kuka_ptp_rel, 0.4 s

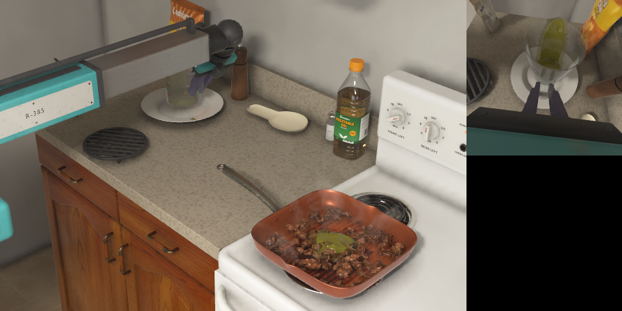R joints 0 91 308 35 -89 93, 885 156 98, 3 57 -82, 100 -5 0, 22. Torso joints 701. Camera -394 -1410 1060, 58 64 -51, 74 -67 0

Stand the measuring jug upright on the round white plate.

PTP_REL {A1 0.07, A2 -0.65, A3 -3.5, A4 0.01, A5 0.50, A6 -0.43}
GRIP(0.0)
